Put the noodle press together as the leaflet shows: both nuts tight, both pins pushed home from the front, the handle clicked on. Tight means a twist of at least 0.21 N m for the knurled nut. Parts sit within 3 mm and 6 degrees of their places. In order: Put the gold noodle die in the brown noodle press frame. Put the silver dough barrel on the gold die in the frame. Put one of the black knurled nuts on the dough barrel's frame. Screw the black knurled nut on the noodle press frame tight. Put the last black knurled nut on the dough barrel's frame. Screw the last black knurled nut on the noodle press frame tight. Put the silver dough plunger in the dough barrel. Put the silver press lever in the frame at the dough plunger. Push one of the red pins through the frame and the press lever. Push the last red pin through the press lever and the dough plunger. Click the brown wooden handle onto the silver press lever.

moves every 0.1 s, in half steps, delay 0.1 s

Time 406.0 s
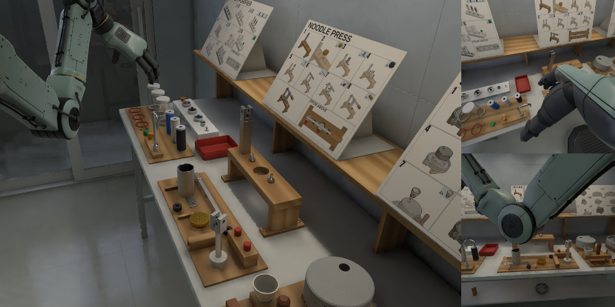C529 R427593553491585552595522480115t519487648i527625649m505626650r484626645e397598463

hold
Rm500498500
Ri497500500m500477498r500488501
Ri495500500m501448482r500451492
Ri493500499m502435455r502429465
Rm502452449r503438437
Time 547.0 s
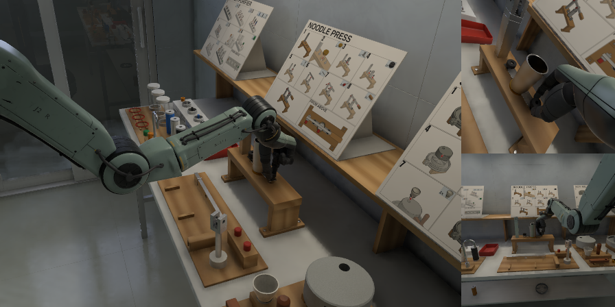C529 R534651493500600500561499579009t517536649i523575651m508553584r486550575e446606424

Rt502496500i499504500
Rt501495499i500505499
Rt497497499i504503499
Rt490500500i510499500
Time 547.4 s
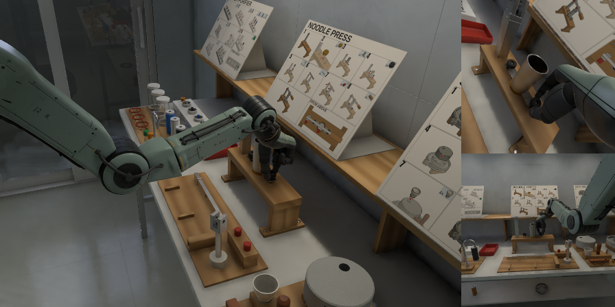C529 R534651493500600500561499579015t519532649i521579650m508553584r486550575e446606423

Rt484506500i515495500
Rt484509500i514491500
Rt491510500i507491500
Rt501510500i499490499
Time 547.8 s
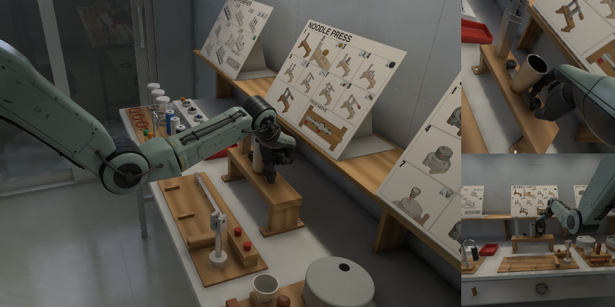C529 R534651493500600500561500579007t502537649i538574650m508553584r486550575e446606424

Rt509512499i494489497
Rt510511499i494489497
Rt510506500i495493498
Rt510505499
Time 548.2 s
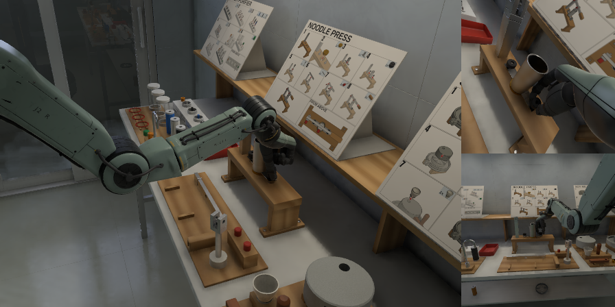C529 R534651493500600500561500579000t504544649i535568650m508553584r486550575e446606424

Rt511505499i494494497
Rt512506498i493494496
Rt513506498i493493497
Rt513508497i493492496
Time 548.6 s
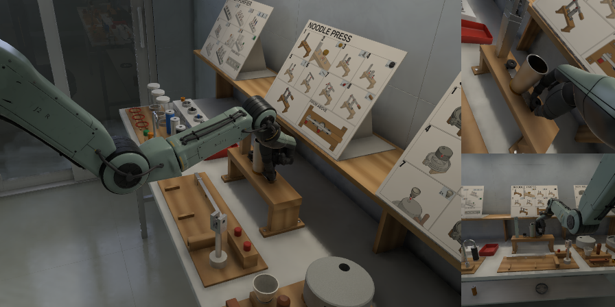C529 R534651494500600500561499579005t508539649i530572650m508553584r486550575e446606424

Rt513509497i494491497
Rt512511497i495490497
hold
Rt503498500i498502500
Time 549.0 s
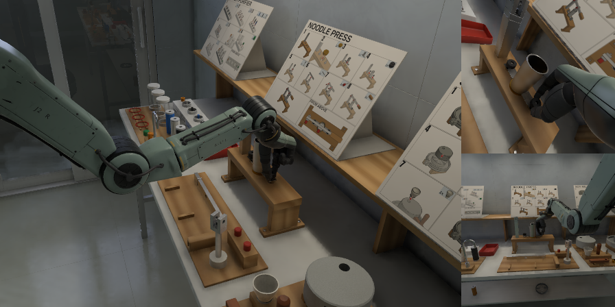C529 R534651494500600500561499579010t517535649i522576651m508553584r486550575e446606423

Rt501495499i499504499
Rt499496499i502504499
Rt492499500i507501500
R500500500t486504500i513497500
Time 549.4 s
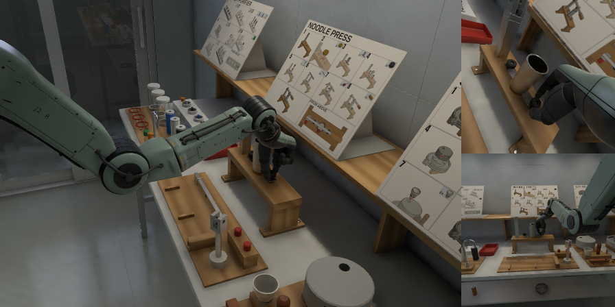C529 R534651493500600500561499579016t519532648i522580650m508553584r486550575e446606423

Rt484508500i515492500
Rt489509500i511491500
Rt498510500i503491499
Rt506511500i496489498
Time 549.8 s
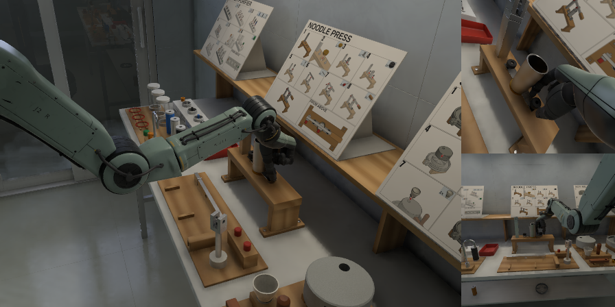C529 R534651493500600500561500579005t501539649i538572650m508553584r486550575e446606424

Rt510512499i493488497
Rt510507500i494492498
Rt510506499
Rt511506499i495493497
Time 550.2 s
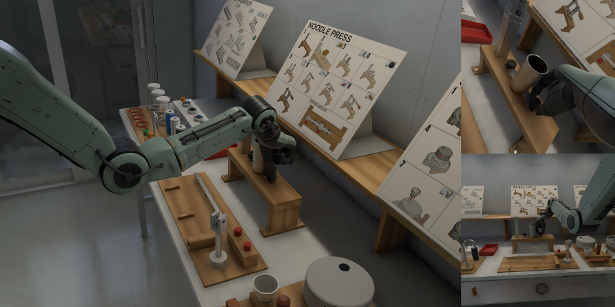C529 R534651493500600500561499579000t504542649i535569651m508553584r486550575e446606424

Rt512506498i494493496
Rt513507498i493493496
Rt514508497i493493496
Rt514509497i493491496
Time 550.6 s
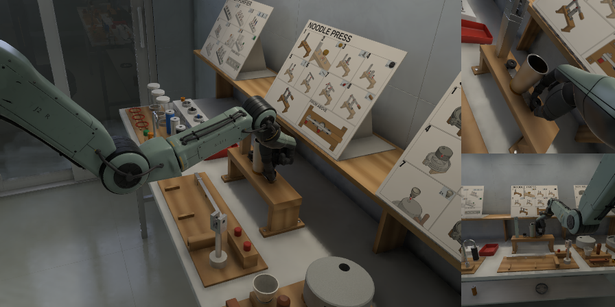C529 R534651494500600500561499579007t509538649i530574650m508553584r486550575e446606424

Rt512511497i494490497
Rt509512497i496489497
Rt503499500i497501500
Rt501496500i499504500
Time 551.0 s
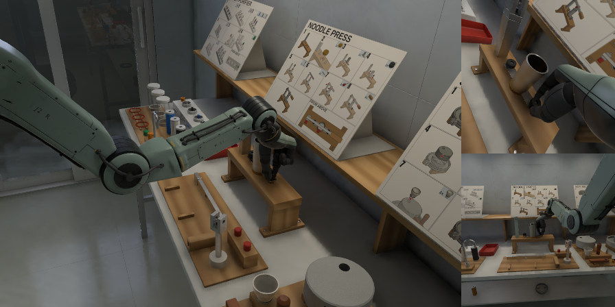C529 R535651493500600500561499579010t519536649i521576650m508553584r486550575e446606423

Rt499495500
Rt495497500i505502500
Rt488501500i511498500
Rt484507500i515494500
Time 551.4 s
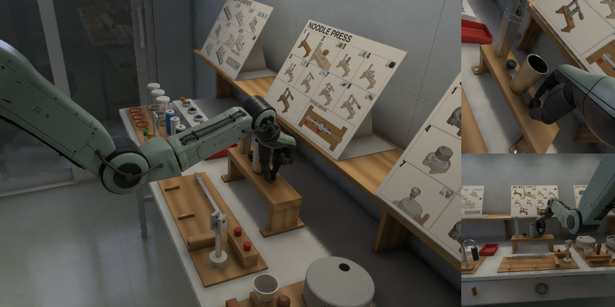C529 R534651493500600500561499579016t517531649i523580650m508553584r486550575e446606424

Rt486509500i514492500
Rt494510499i506492499
Rt503511499i498490498
Rt509512499i493488497
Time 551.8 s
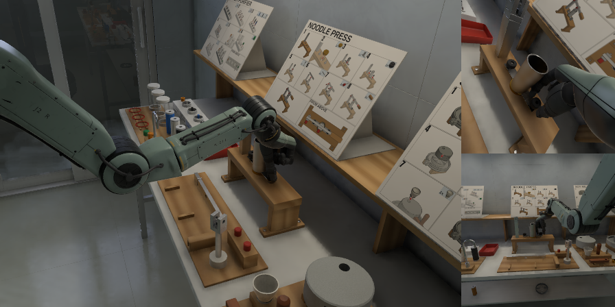C529 R534651493500600500561500579002t502541649i538571650m508553584r486550575e446606424

Rt511507500
Ri495493498
Rt510506499
Rt511506498i495494497
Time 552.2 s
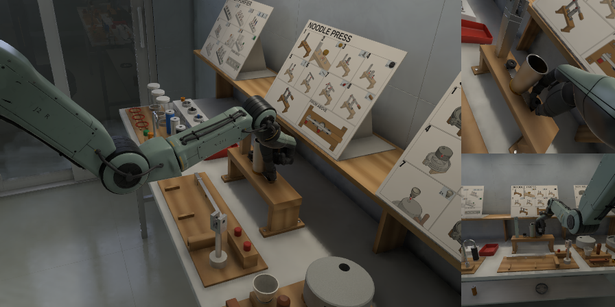C529 R534651493500600500561499579000t505542649i534569650m508553584r486550575e446606424

Rt512506498i494494497
Rt513507498i493493497
Rt513508498i493492497
Rt512510497i494491497
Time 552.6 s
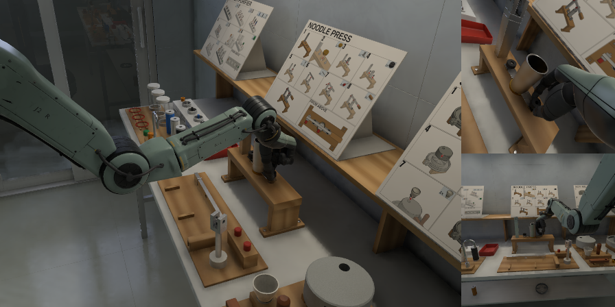C529 R534651494500600501561499579007t511538649i528573651m508553584r486550575e446606424

Rt511511497i495490497
Rt505499499i496501499
Rt503497499i498503499
Rt501496499i499505499
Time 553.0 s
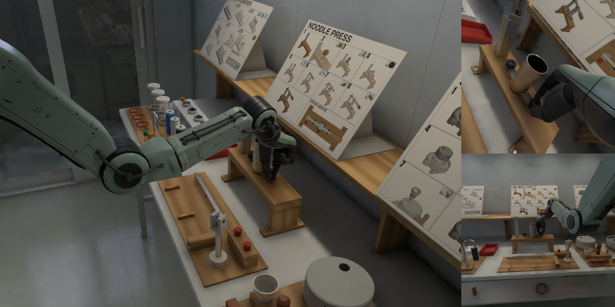C529 R534651493500600501561499579011t519535649i521577650m508553584r486550575e446606423

Rt498497500i503503500
Rt491499500i509500500
Rt485504500i514495500
Rt484508500i515492500
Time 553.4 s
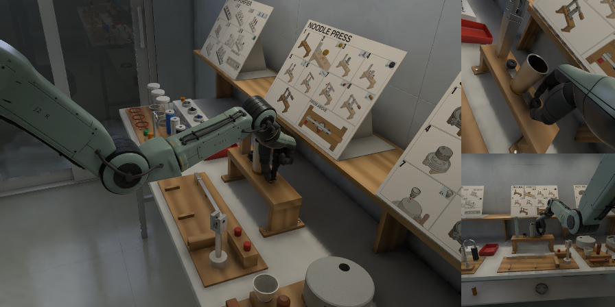C529 R534651493500600500561500579016t514532649i527579650m508553584r486550575e446606424

Rt490509500i509492500
R500500500t499510500i501491499
Rt507512500i494489498
Rt510512499i493488497
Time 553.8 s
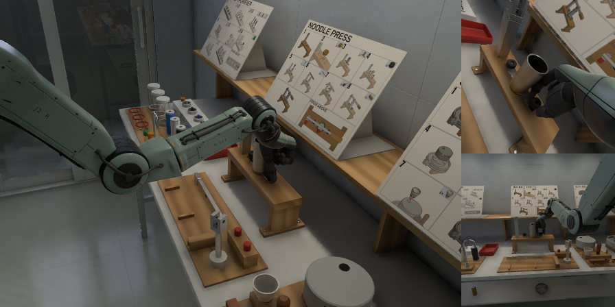C529 R534651493500600500561500579000t503542649i537569650m508553584r486550575e446606424

Rt510506500i495492498
Rt510506499i495493497
Rt511505499
Rt512506498i494494497
